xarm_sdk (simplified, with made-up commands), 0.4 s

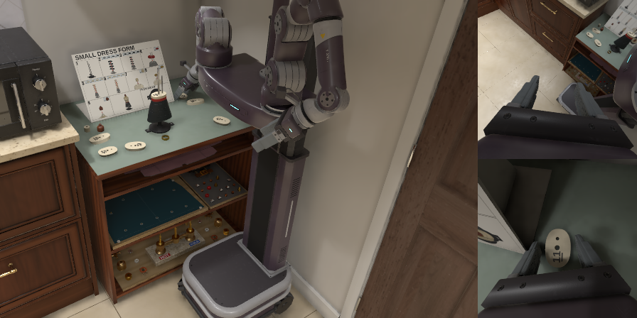R -92 -681 818, 22 -49 -84, -92 -39 -2, 68. L 251 331 1234, 42 -58 -70, -82 -58 -1, 69. Base. Camera 941 1085 1884, -52 -63 -58, -80 59 7
right.set_servo_cartesian([-91.8, -680.6, 818.2, -178.9, -32.5, -67.8])
right.set_gripper_position(611)
left.set_servo_cartesian([250.8, 331.1, 1233.8, -179.2, -45.5, -55.4])
left.set_gripper_position(627)
base.move(0.0, 0.0, 0.0)

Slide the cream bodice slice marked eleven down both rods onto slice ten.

right.set_servo_cartesian([-91.8, -680.6, 817.0, -178.8, -32.6, -67.9])
right.set_gripper_position(347)
left.set_servo_cartesian([250.7, 330.7, 1234.1, -179.1, -45.5, -55.4])
base.move(-0.2, 0.0, 0.0)
